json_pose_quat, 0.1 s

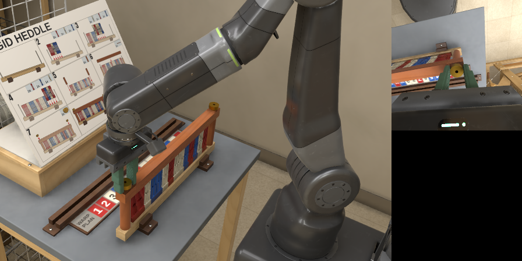R 408 200 172, 0 0 -100, 11 99 0, 27. Base. Camera -11 744 801, 36 -73 -58, -86 -50 9
{"arm": {"position": [0.408, 0.200, 0.172], "rotation": [0.000, 0.054, 0.999, -0.002], "gripper": 0.027}, "base": [0.000, 0.000, 0.000]}

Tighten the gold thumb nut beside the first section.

{"arm": {"position": [0.409, 0.200, 0.173], "rotation": [0.000, 0.277, 0.961, -0.002], "gripper": 0.000}}
